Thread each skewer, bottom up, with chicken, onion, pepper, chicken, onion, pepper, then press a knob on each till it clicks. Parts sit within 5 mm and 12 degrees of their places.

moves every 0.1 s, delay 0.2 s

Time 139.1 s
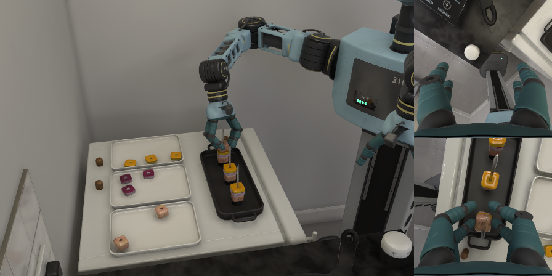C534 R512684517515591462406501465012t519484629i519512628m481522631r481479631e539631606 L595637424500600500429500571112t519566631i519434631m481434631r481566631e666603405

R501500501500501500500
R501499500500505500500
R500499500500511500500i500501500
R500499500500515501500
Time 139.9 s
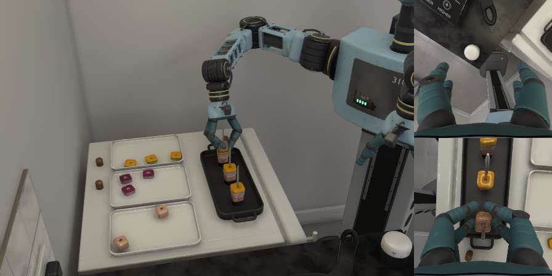C534 R512684516508591460402500480006t519486628i519509627m481521631r481479630e541631607 L595637424500600500429500571112t519566631i519434631m481434631r481566631e666603405

hold
hold
hold
hold
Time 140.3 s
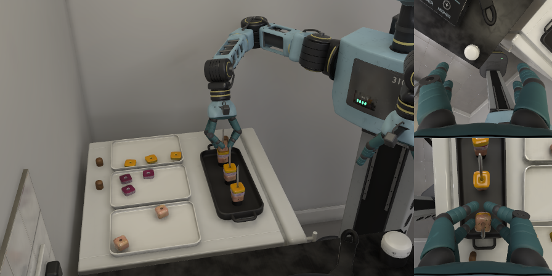C534 R511684516506591460401500485006t519486628i519509627m481521631r481479630e542631608 L595637424500600500429500571112t519566631i519434631m481434631r481566631e666603405

hold
R501498500
R501497500t500496501i500505502m500491497r500508497
R501496501t500487503i500516504m500503500r500496500
R501494501t500480503i500524505m500512501r500487501
R501485501500501500500t500483502i500521503m500514501r500486501
R500473499500504500500m500511500r500489500e499503499
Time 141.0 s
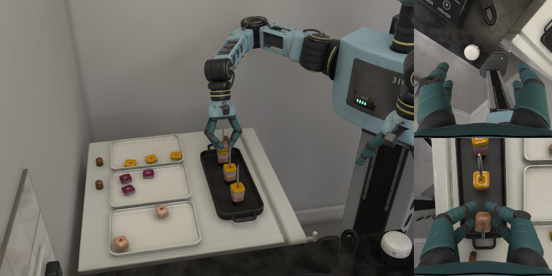C534 R511684516506591460401500485023t519478630i519517629m481523631r481477631e542631608 L595637424500600500429500571112t519566631i519434631m481434631r481566631e666603405

R494456492500511500500r500495500
R487445483500518500500m500502500
R474455467500525500500
R462473452500530500500
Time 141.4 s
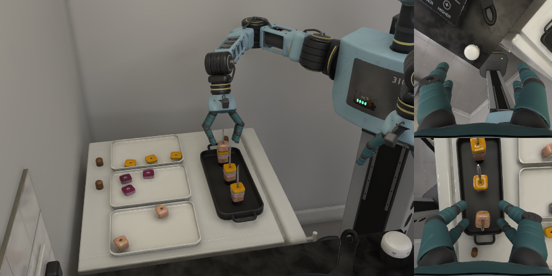C534 R510675516504591459400500491053t519465632i519534631m481535631r481465631e540631606 L595637424500600500429500571112t519566631i519434631m481434631r481566631e666603405

R454496441500534500500
R450513436500537501500
R449524436500539501500
R450530437499539502500e466488430
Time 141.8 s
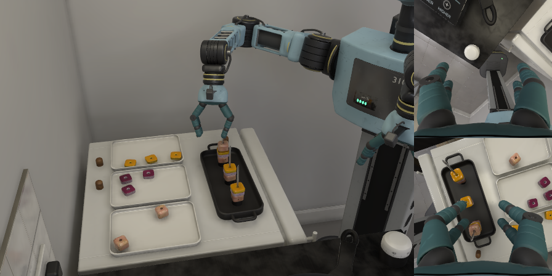C534 R498667502492592461403501523054t519465632i519534631m481536631r481465631e526625592 L595637424500600500429500571112t519566631i519434631m481434631r481566631e666603405

R450533438499538502500
R451534439499537502500
R452535441500534502500
R456536444500531502500
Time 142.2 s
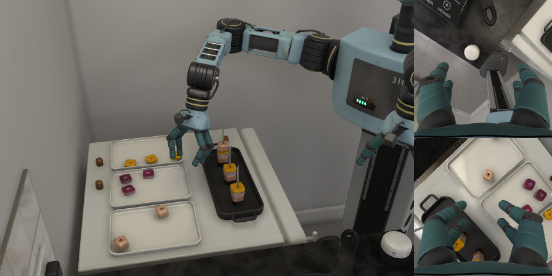C534 R481676483477592468420501560054t519465632i519534631m481536631r481465631e516622570 L595637424500600500429500571112t519566631i519434631m481434631r481566631e666603405

R465535455499524502500
R475533468499517502500
R486527482499510502500
R493520492
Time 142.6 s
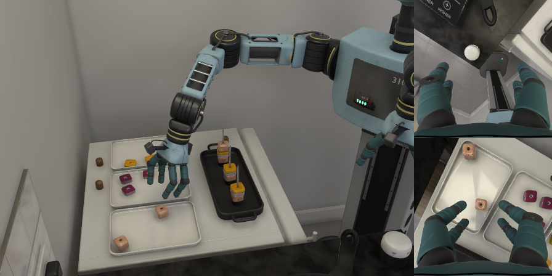C534 R467687466469592477443501582054t519465632i519534631m481536631r481465631e514625548 L595637423500600500429500571112t519566631i519434631m481434631r481566631e666603405

hold
hold
hold
hold
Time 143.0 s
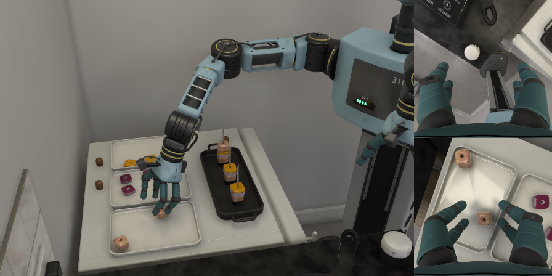C534 R464693463466592479448500585054t519465632i519534631m481536631r481465631e514627543 L595637424500600500429500571112t519566631i519434631m481434631r481566631e666603405

hold
R500506502500500501500t500506500i500494500m500494500r500506500
R499512503t500512500i500488500m500488500r500512500
R499515503500501501500t500512500i500488500m500488500r500512500
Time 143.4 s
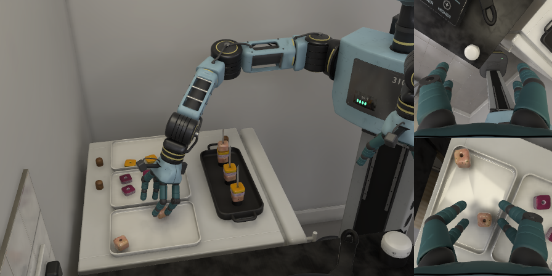C534 R464693463466591479448500585052t519466632i519534631m481535631r481466631e514628543 L595637424500600500429500571112t519566631i519434631m481434631r481566631e666603405

R500513502t500513500i500487500m500487500r500513500
R501510502t500506500m500490500
R501506501t500504498i500494498m500494498r500506498
R501504501t500505497i500491496m500489496r500511496
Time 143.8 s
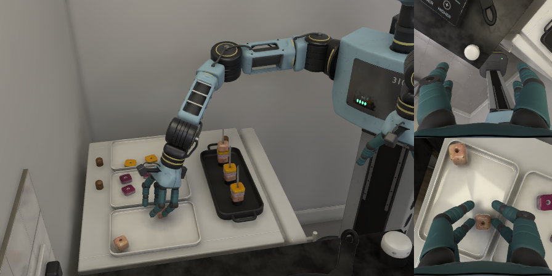C534 R464698464465591479449500586022t519481632i519519631m481522632r481478632e514629543 L595637424500600500429500571112t519566631i519434631m481434631r481566631e666603405

Rt500509496i500487494m500483493r500517493
hold
Rt500504499
Ri500498500r500515495
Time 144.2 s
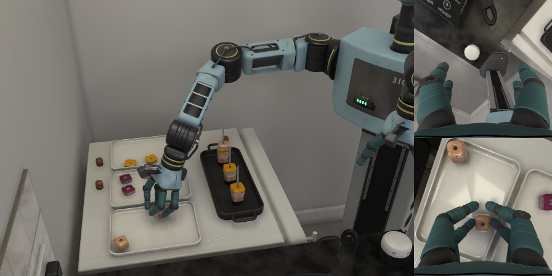C534 R464699464465591479449500586003t519489628i519508626m481521631r481479631e514630543 L595637424500600500429500571112t519566631i519434631m481434631r481566631e666603405

hold
R501499501
R502491502
R505480504500501500500
R515464511500503500500e498480517 Le499501500
R528453520500506500500
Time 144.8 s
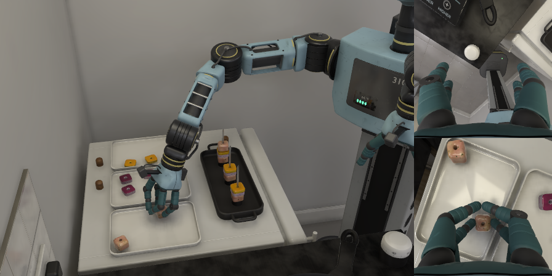C534 R464698464465591479449500586000t519490628i519506626m481521631r481479631e514629544 L595637424500600500429500571112t519566631i519434631m481434631r481566631e666603405

R540448529500509500500
R548448536500511500500
R553449539500513500500
R555450541501514500500
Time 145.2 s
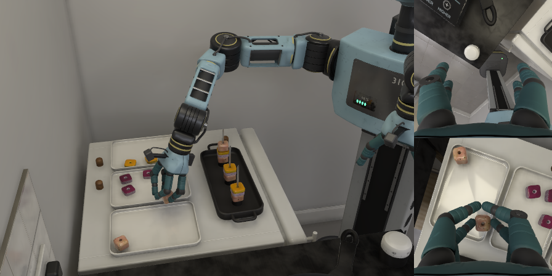C534 R472684469463591481454500589000t519490628i519506626m481521631r481479631e514621555 L595637424500600500429500571112t519566631i519434631m481434631r481566631e666603405

R557452542501514499500
R558454542501514499500
R559462543501513499500
R559470543501512500500e508492527
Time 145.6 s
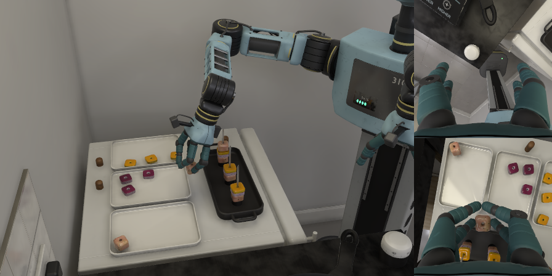C534 R489669482461591486467500594000t519490628i519506626m481521631r481479631e516617567 L595637424500600500429500571112t519566631i519434631m481434631r481566631e666603405

R552484539501510500500
R542496532501508499500
R528506521
R515509512
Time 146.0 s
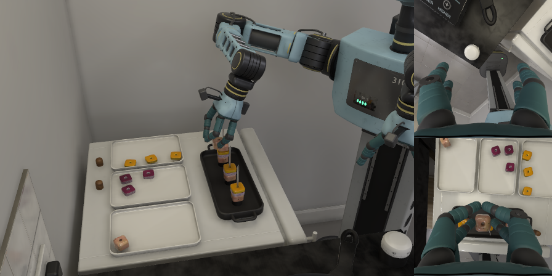C534 R506660494459591490479501598000t519490628i519506626m481521631r481479631e519616575 L595637424500600500429500571112t519566631i519434631m481434631r481566631e666603405

R507508505
hold
hold
hold
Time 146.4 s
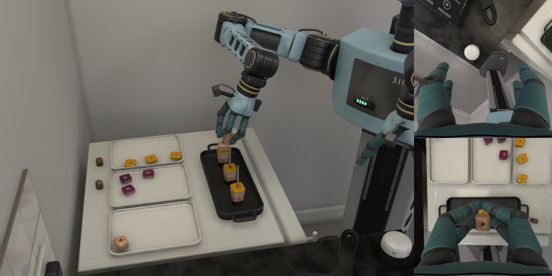C534 R511663498460591492482500598000t519490628i519506626m481521631r481479631e519617577 L595637424500600500429500571112t519566631i519434631m481434631r481566631e666603405

hold
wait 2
R500501500500497500500
R499502500500495500500
R499505500
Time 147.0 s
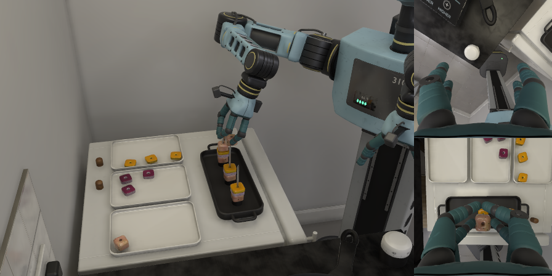C534 R511663498460591493482500598000t519490628i519506626m481521631r481479631e519617577 L595637424500600500429500571112t519566631i519434631m481434631r481566631e666603405

R500508501
R501511501
R501513501
R501513500
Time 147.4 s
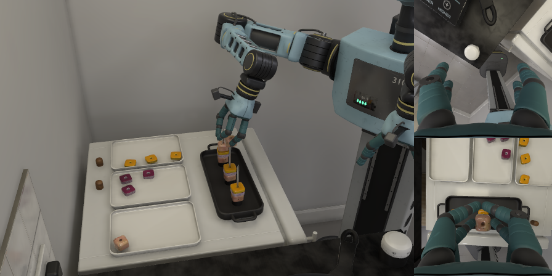C534 R511665498460591491478500597000t519490628i519506626m481521631r481479631e519618578 L595637424500600500429500571112t519566631i519434631m481434631r481566631e666603405

R501511501
R501508501m500485495
hold
hold
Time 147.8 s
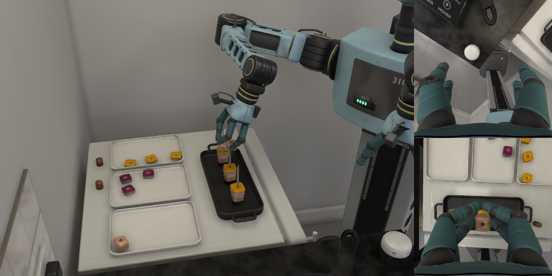C534 R511669498460591491478500597000t519490628i519506626m481521631r481479631e519619578 L595637424500600500429500571112t519566631i519434631m481434631r481566631e666603405

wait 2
R501499500t500499500i500501500m500486495r500514495
R501497500t500494502i500507502m500492498r500508498
R501493500t500487503i500516504m500501500r500499500
R501488500t500485503i500519504m500505500r500495500
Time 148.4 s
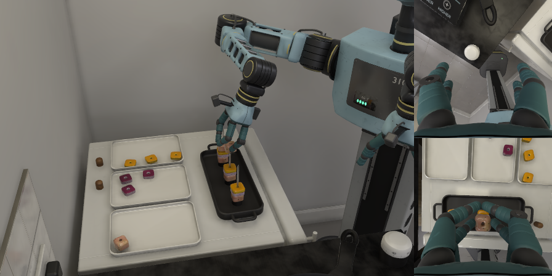C534 R511669498460591491478500597001t519489628i519506627m481521631r481479631e519619578 L595637424500600500429500571112t519566631i519434631m481434631r481566631e666603405

R501483500m500505500r500494500
R502482501m500505500
R502486501m500502500r500498500
R501492501
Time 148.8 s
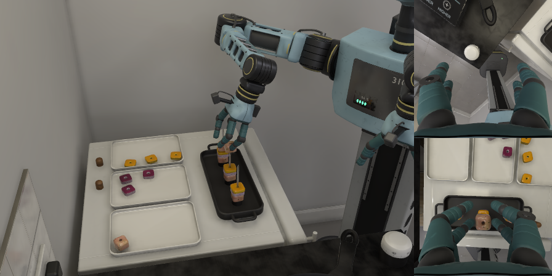C534 R511666497460591491478500597034t519474631i519524631m481526631r481474631e519618578 L595637424500600500429500571112t519566631i519434631m481434631r481566631e666603405

hold
hold
hold
R501501500t500506500i500495500m500494500r500506500
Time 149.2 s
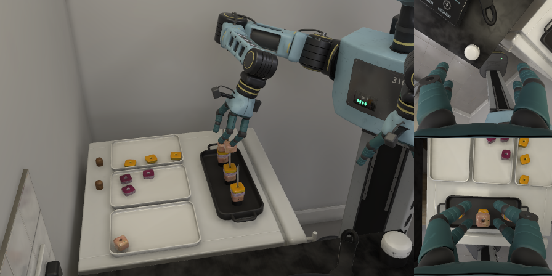C534 R511663498460591491478500597037t519473631i519526631m481527631r481473631e519618578 L595637424500600500429500571112t519566631i519434631m481434631r481566631e666603405

R501502500t500512500i500489500m500488500r500512500
R501503500t500512500i500489500m500488500r500512500
R501505501t500503499i500496499m500496499r500504499
R501511501t500506498i500491497m500491497r500509497
R501519501t500502500i500499500m500498500r500501500
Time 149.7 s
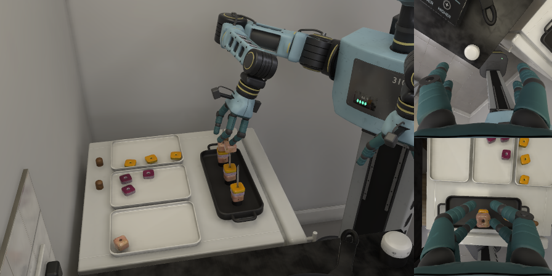C534 R511664497460591491478500597016t519484631i519517631m481517631r481483631e519618578 L595637424500600500429500571112t519566631i519434631m481434631r481566631e666603405

R501531501t500505499i500495499m500494499r500506499
R501542500t500506498i500492498m500492498r500508498
R501544501t500507497i500490496m500490496r500510496e498510499
R500539500t500506498i500492497m500491497r500509497e498508498
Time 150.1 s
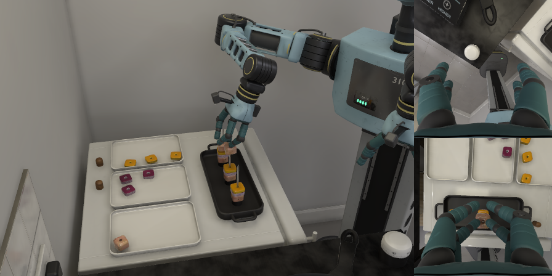C534 R511670498460591491478500597008t519488630i519512630m481512629r481488629e519620578 L595637424500600500429500571112t519566631i519434631m481434631r481566631e666603405

R501526501t500494503i500506503m500505503r500494503e499504498
Rm500506504r500493504
Rm500507504r500492504
R501505501m500508504r500492504
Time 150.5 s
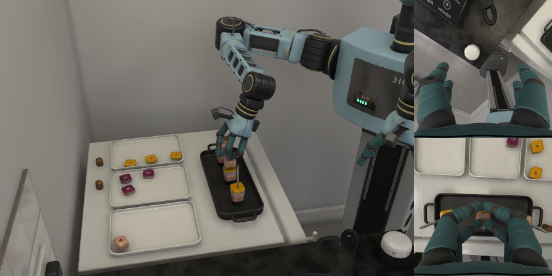C534 R511680497460591491478500597003t519490630i519509629m481510629r481491629e518622577 L595637424500600500429500571112t519566631i519434631m481434631r481566631e666603405

Rr500491504
Rm500509504
R500504501t500495499i500506500m500516503r500484503
R500501501t500483500i500518500m500531502r500468502
R500496501t500480500i500521500m500540500r500460500
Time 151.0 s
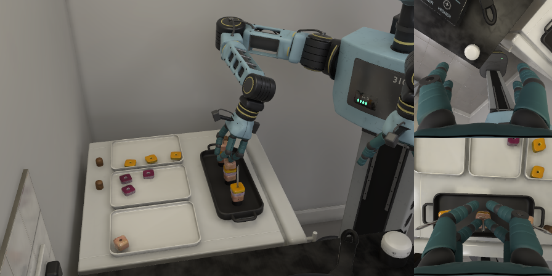C534 R511680497460591491478500597013t519485631i519514631m481510630r481490630e518622577 L595637424500600500429500571112t519566631i519434631m481434631r481566631e666603405

R500485500500499501500m500535498
R498471497500498502500m500507499r500494499
R487463487499497504500m500493500r500507500
R473463474498495506500r500510500
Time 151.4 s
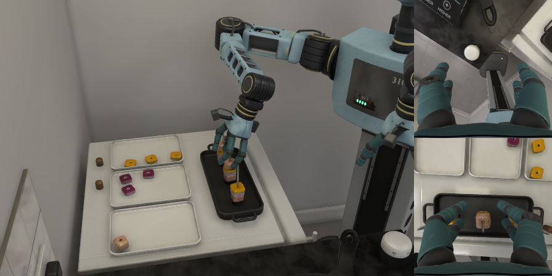C534 R511677497460591491477500597052t519466631i519534631m481546630r481455631e519621577 L595637424500600500429500571112t519566631i519434631m481434631r481566631e666603405

R458476461498493507500m500493500
R448493451497491509500e492492466
R442508447496490510500e492496462
R440515445496489511500
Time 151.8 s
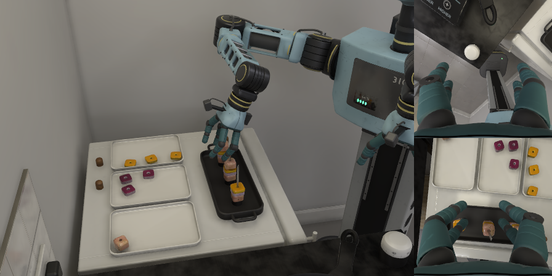C534 R500669487455589487471500596053t519465631i519535631m481536631r481464631e517618571 L595637424500600500429500571112t519566631i519434631m481434631r481566631e666603405

R440518445495489512500
R440519445494488512500
R440520445493488512500
R439520445493488512500
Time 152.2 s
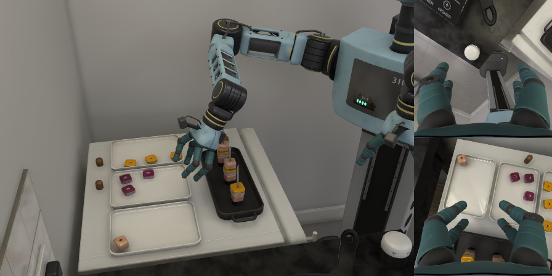C534 R480674470448583478460499592054t519465631i519535631m481535631r481464631e514619558 L595637424500600500429500571112t519566631i519434631m481434631r481566631e666603405

R439520446493489512500
R439520446493489511500
R441521447494490510500
R443522450494491509500
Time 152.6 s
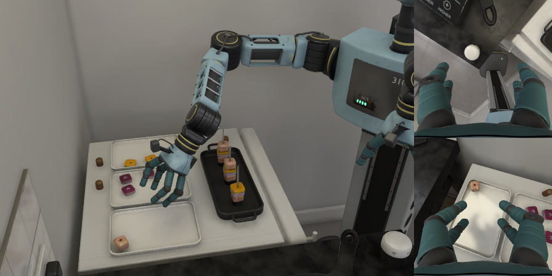C534 R460680453443575467450500587054t519465631i519535631m481535631r481464631e514624543 L595637424500600500429500571112t519566631i519434631m481434631r481566631e666603405

R454524459495493508500
R466525470496495506500
R481522484497497505500
R491517494
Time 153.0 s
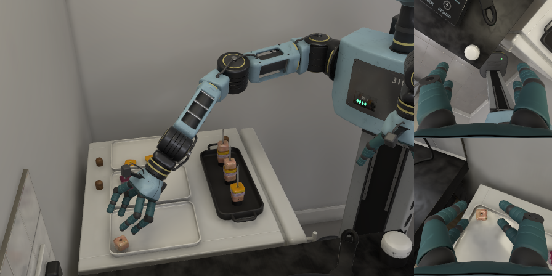C534 R444687439441569459443500582054t519465631i519535631m481535631r481464631e520633523 L595637423500600500429500571112t519566631i519434631m481434631r481566631e666603405

R498511499
hold
hold
hold
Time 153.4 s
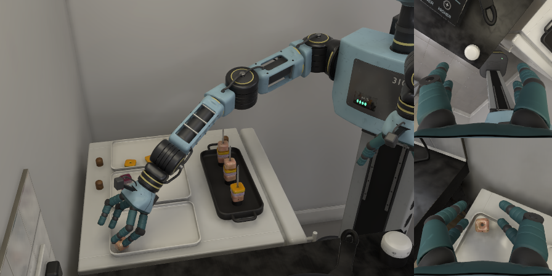C534 R442692437440567457442499581054t519465631i519535631m481535631r481464631e524638517 L595637424500600500429500571112t519566631i519434631m481434631r481566631e666603405

R502499502
hold
hold
hold
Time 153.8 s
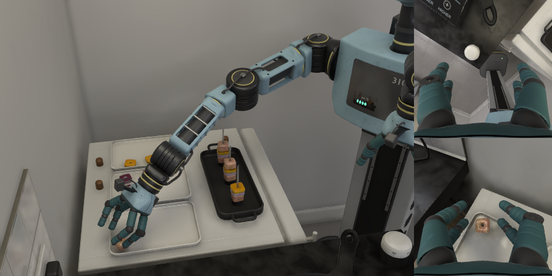C534 R442692437439567457442499581054t519465631i519535631m481535631r481464631e524638517 L595637424500600500429500571112t519566631i519434631m481434631r481566631e666603405

hold
hold
hold
R502498503
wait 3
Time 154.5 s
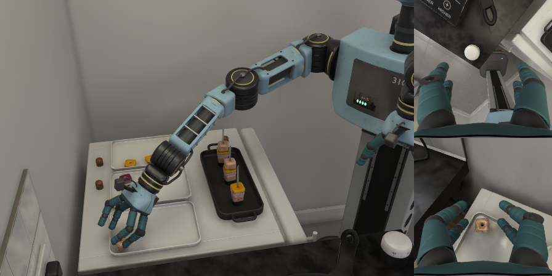C534 R442692437439567457442499581054t519465631i519535631m481535631r481464631e524638518 L595637424500600500429500571112t519566631i519434631m481434631r481566631e666603405

hold
R504506502t500512500i500488500m500488500r500512500
R505512502500501499500
R505515502t500512500i500488500m500488500r500512500
R504513502t500512500i500488500m500488500r500512500
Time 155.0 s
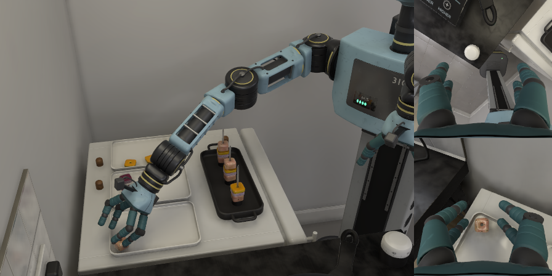C534 R442692437439567457442499581043t519471631i519530631m481530631r481469631e524638518 L595637424500600500429500571112t519566631i519434631m481434631r481566631e666603405

R503510502t500506500i500493500m500490500r500511500
R502506502t500505500i500495500m500500499r500499500
R502504502m500496499r500503499
Rt500505498i500494498m500491497r500509497
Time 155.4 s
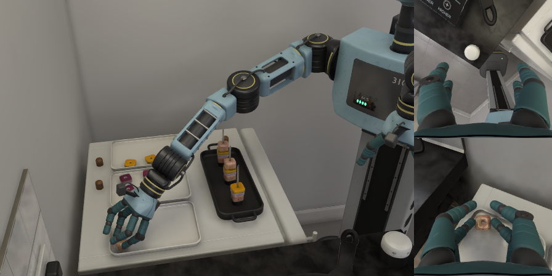C534 R442696437440567457442500582019t519483631i519518631m481522632r481478632e525641516 L595637424500600500429500571112t519566631i519434631m481434631r481566631e666603405

Rt500508496i500489495m500484495r500516495
Rt500509496i500486494m500481493r500519493
hold
Ri500495498m500482494
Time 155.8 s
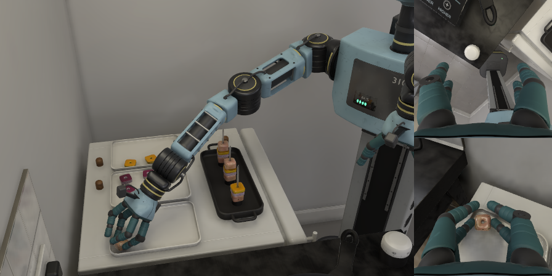C534 R442697437440567458442500582004t519490629i519510628m481521631r481479631e526641516 L595637424500600500429500571112t519566631i519434631m481434631r481566631e666603405

R502497502t500498501i500502501m500487496r500513496
R505488503t500494502i500508503m500494498r500506498
R509476506500501500500m500494499r500506499
R523467513500503500500t500500501i500501500m500488496r500512496
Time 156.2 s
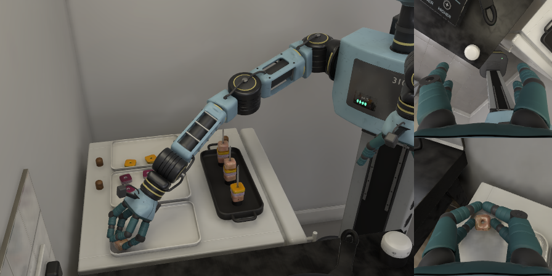C534 R443697437440568458442500582002t519490629i519508628m481521631r481479631e525640517 L595637424500600500429500571112t519566631i519434631m481434631r481566631e666603405

R537463522499505500500t500506498i500492497m500482494r500518494e472459551
R553463530499508500500i500490496e476460554
R564465536500510500500t500504498i500493497r500518494e483465552
R571466539500512500500e489473545
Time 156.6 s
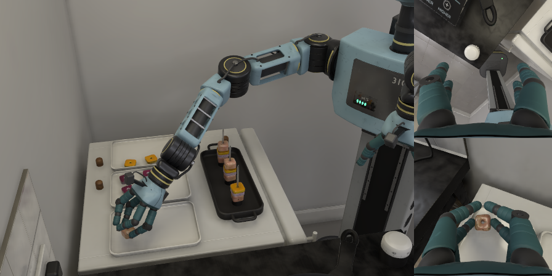C534 R451687441438567460446500584000t519492628i519506627m481520631r481479631e517629531 L595637424500600500429500571112t519566631i519434631m481434631r481566631e666603405

R574467540500513500500t500495502i500507503m500493498r500508498e494476538
R575466541500514500500t500494502i500508503m500494498r500506498
R575467541500515500500
R575467541501515500500t500502499i500498499m500487496r500513496
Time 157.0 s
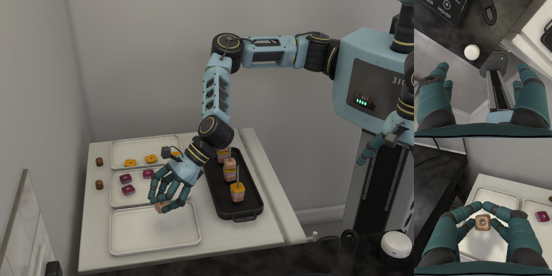C534 R474677453433567468457500590005t519489629i519510628m481521631r481479631e514621545 L595637424500600500429500571112t519566631i519434631m481434631r481566631e666603405

R575467541501514499500t500507497i500490496m500481494r500519494
R574467540501514499500
R573468540501513500500m500482494r500518494e504482494
R566474536501511500500i500497499
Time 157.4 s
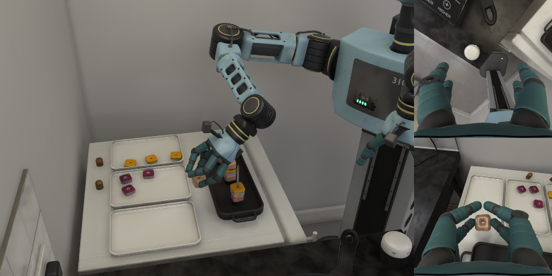C534 R497667465429567478471501596000t519492628i519506627m481521631r481479631e515616550 L595637424500600500429500571112t519566631i519434631m481434631r481566631e666603405

R555481531502508500500t500495502i500507503m500493498r500507498
R538491522502506500500t500494502i500508503m500494498r500506498
R522500513
R510505506501502500500t500502499i500498499m500487496r500513496
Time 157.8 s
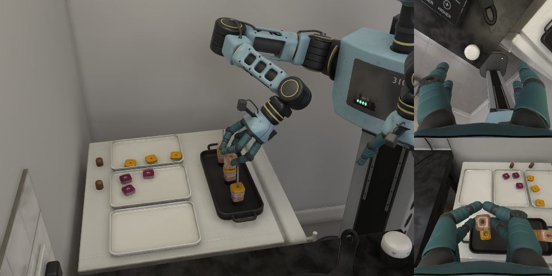C534 R515660475427567485480501598005t519489629i519510629m481521631r481478631e515612548 L595637424500600500429500571112t519566631i519434631m481434631r481566631e666603405

Rt500507498i500490496m500481494r500519494
Rt500507498
Ri500494497r500518494
Rt500502499
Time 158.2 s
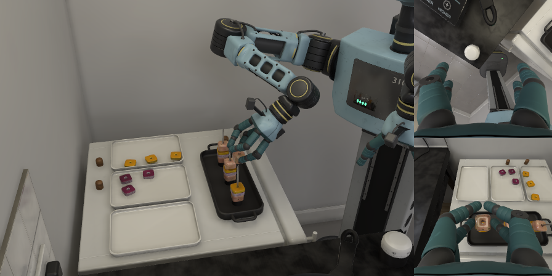C534 R517661476427567487482500598000t519492628i519506627m481520631r481479631e516613546 L595637424500600500429500571112t519566631i519434631m481434631r481566631e666603405

Rt500495502i500507502m500493498r500507498
Rt500494502i500508503m500494498r500506498
hold
Rt500502499i500498499m500487496r500513496
R500500500t500507497i500490496m500481493r500519494
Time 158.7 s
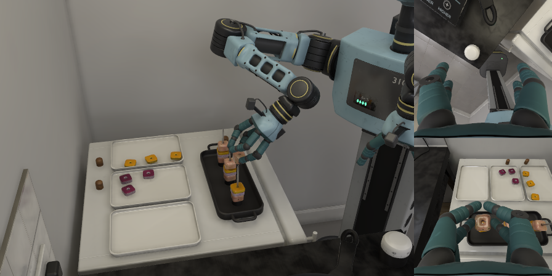C534 R518661476427567487482500598007t519488630i519511629m481521631r481478631e516613546 L595637424500600500429500571112t519566631i519434631m481434631r481566631e666603405

hold
hold
Ri500497499
Rt500495502i500507503m500492498r500507498
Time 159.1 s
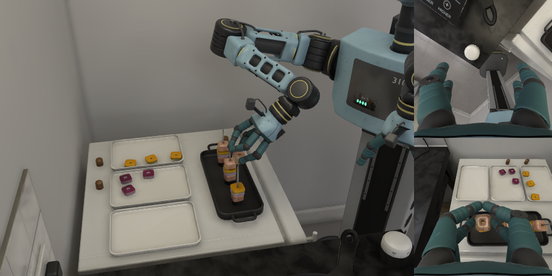C534 R517661476427567487482500598000t519492628i519506627m481521631r481479631e516613546 L595637424500600500429500571112t519566631i519434631m481434631r481566631e666603405

Rt500494502i500508503m500494498r500505498
Rt500495502
R500500501t500502500i500498499m500488496r500513496
R499502500500503500500t500507498i500490496m500482494r500519494
R499505499500505500500t500507497
